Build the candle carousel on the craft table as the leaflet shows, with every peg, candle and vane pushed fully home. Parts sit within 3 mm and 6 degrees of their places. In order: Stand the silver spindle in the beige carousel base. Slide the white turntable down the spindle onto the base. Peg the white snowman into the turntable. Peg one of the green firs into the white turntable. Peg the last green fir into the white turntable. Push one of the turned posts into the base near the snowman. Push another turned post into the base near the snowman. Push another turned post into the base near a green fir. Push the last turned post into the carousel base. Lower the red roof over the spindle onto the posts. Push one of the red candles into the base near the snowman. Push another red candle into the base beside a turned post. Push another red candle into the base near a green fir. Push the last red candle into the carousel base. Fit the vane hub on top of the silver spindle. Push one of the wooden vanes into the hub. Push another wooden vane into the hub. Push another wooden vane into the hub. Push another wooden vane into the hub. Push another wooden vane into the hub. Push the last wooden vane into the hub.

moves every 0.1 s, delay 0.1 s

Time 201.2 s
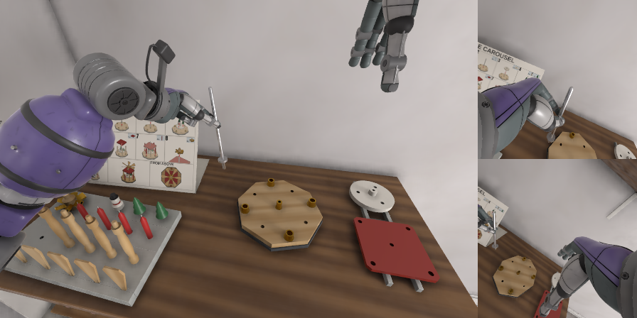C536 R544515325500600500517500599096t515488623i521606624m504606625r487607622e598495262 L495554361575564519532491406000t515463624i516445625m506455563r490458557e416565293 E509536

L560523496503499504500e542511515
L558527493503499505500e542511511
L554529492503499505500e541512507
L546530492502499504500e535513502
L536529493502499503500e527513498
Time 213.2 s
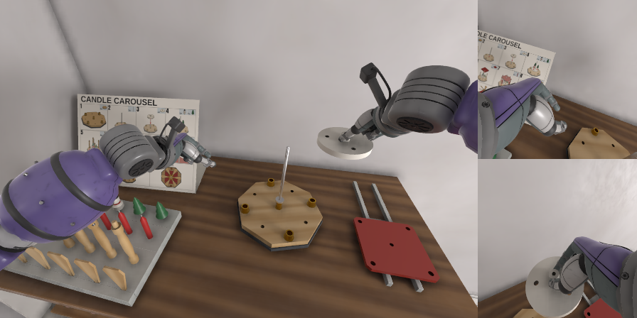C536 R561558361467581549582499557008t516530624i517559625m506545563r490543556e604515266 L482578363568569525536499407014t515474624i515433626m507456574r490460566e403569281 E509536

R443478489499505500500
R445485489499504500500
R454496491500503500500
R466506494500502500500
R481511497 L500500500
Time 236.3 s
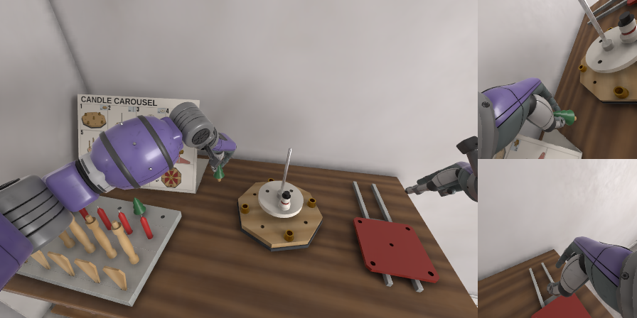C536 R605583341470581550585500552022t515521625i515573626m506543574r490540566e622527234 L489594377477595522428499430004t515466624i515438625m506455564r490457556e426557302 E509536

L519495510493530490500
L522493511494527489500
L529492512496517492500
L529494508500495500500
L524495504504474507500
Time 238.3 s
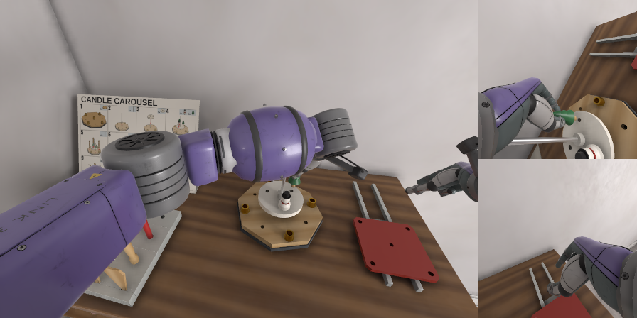C536 R605583341470581550585500552022t515521625i515573626m506543574r490540566e622527234 L540589361469593520451502413004t515466624i515438625m506455564r490457555e471544307 E509536

hold
hold
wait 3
L499501500
L499503500
L500504500
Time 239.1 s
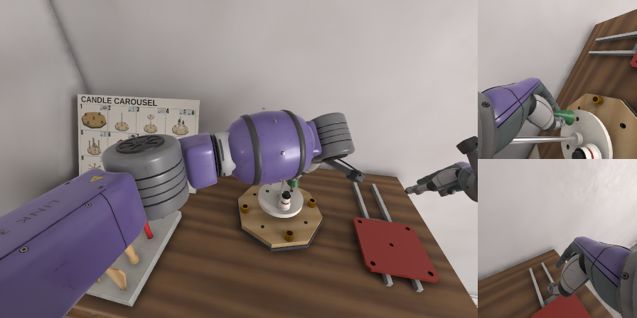C536 R605583341470581550585500552022t515521625i515573626m506543574r490540566e622527234 L540590361468593520451502413004t515466624i515438625m506455564r490457555e471544307 E509536

L500505500
L500504500
L500504500
L500503500
L500504500
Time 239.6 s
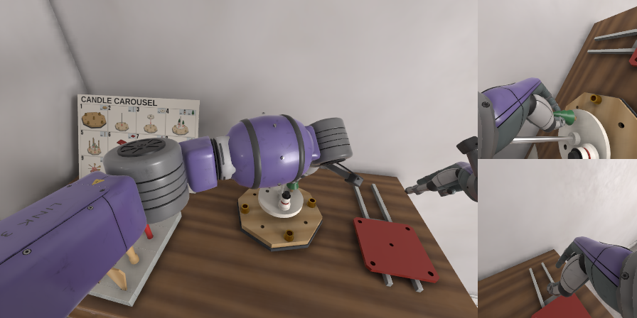C536 R605583341470581550585500552022t515521625i515573626m506543574r490540566e622527234 L540593361468593520451502413004t515466624i515438625m506455564r490457555e471546307 E509536

L500504500501500500500
L500505499502500500500
L499506499502500499500
L499505499
hold
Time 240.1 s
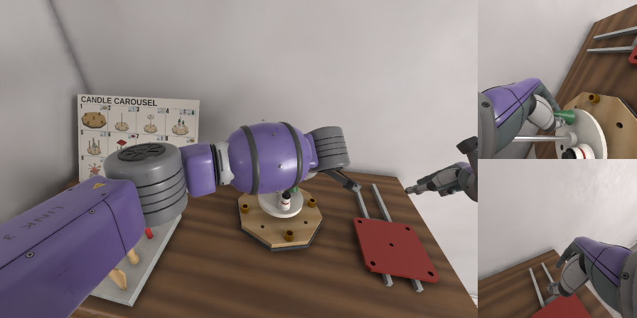C536 R605583341470581550585500552022t515521625i515573626m506543574r490540566e622527234 L540595361469593522451504413004t515466624i515438625m506455564r490457555e470547307 E509536

hold
hold
Lt500494498i501506498m500500499
L500500500500499500500t500498499i500502499m500500499
Lt500501500i500499500m500500501
Lt500501500i500499500m500500501
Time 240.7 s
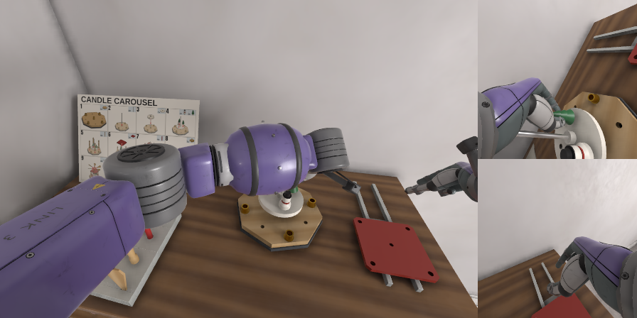C536 R605583341470581550585500552022t515521625i515573626m506543574r490540566e622527234 L540596360469593522452505413005t515466624i515438625m507455563r490457555e470548307 E509536

Lt500502500i500498500
Lt500503500i500498500
Lt500507500i500494500m500500501r500501502
Lt500508500i500494500m500502504r500501505
Lm500501503r501503506
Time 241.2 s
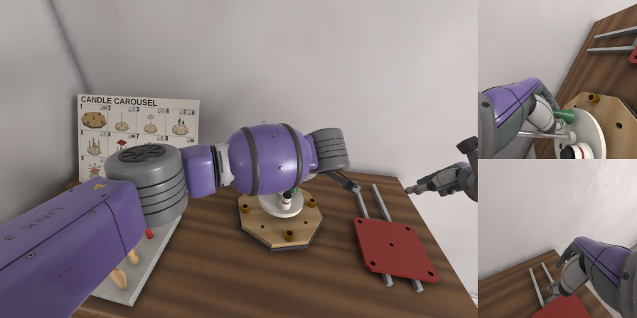C536 R605583341470581550585500552022t515521625i515573626m506543574r490540566e622527234 L540596360469593522452505412011t515470624i515434625m507455564r490457556e470548307 E509536

Lm500500506r500502506
L503498498m500500506r500501505
L508494495t500501500m500500506r500500504
L514488490m500500502
L519483487m500500502
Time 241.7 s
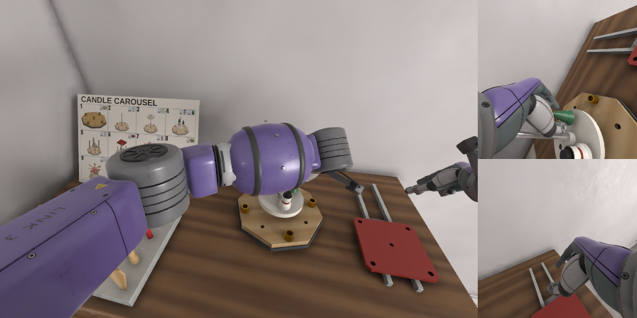C536 R605583341470581550585500552022t515521625i515573626m506543574r490540566e622527234 L541595359469593522452505412018t515476624i515430625m507457572r490460565e471547306 E509536

L517473485500501500500e511482500
L511460484499503499500e502468504
L498451485498503499500e488466506
L485446487497504498500e477470508
L473447491497504498500e467475508
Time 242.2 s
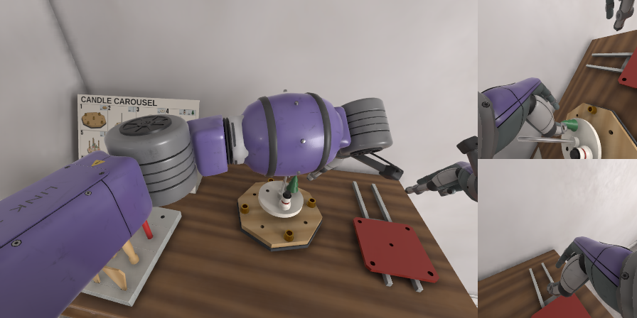C536 R605583341470581550585500552022t515521625i515573626m506543574r490540566e622527234 L547577352471593522449504414019t515477624i515430625m507457574r490460566e473536307 E509536

L465449494497505498500e462478507
L458453496496505497500e454481504
L452460497496505497500
L447464499496506497500
L443472500495506498500
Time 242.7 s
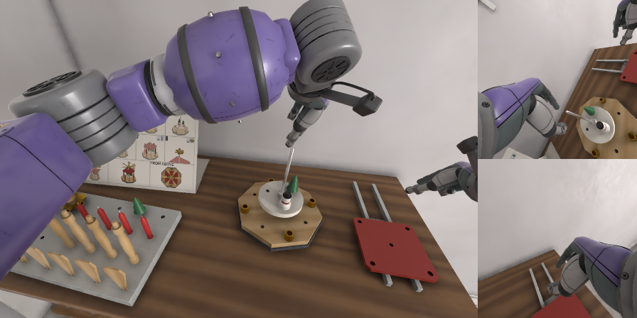C536 R605583341470581550585499552022t515521625i515573626m506543574r490540566e622527234 L528552348478596520442503419019t515477624i515430625m507457574r490460566e452525311 E509536

L441477502495506498500
L439484503496506497500
L438492503496506497500
L436499503495507497500
L438507504495507497500
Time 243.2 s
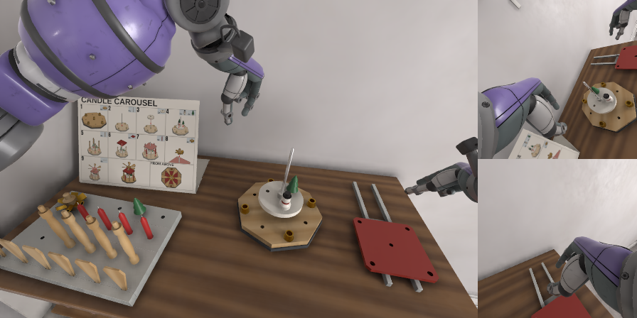C536 R605583341470581550585500552022t515521625i515573626m506543574r490540566e622527234 L497541349485598515433501426019t515477624i515430625m507457574r490460566e423526305 E509536

L439514504496506497500
L442520504496506497500
L444525505496506497500
L445531505496506497500
L449535504496506497500
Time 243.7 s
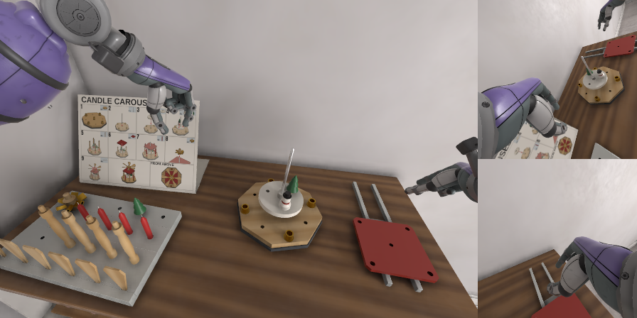C536 R605583341470581550585500552022t515521625i515573626m506543574r490540566e622527234 L466550351492599509424500435019t515477624i515430625m507457574r490460566e399535291 E509536

L453539504496505498500
L455544505497505498500e481508475
L460548504497505498500
L465550503497505498500
L471550503498504498500
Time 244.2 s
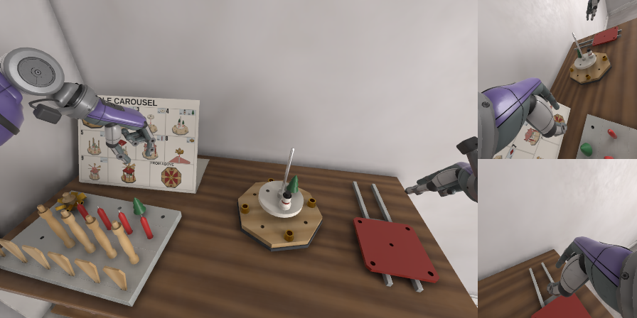C536 R605583341470581550585500552022t515521625i515573626m506543574r490540566e622527234 L441571354498600503418500443019t515477624i515430625m507457574r490460566e388540278 E509536

L478549503498503499500
L486541502499502499500
L493531500
L498520500500501500500
L500513500
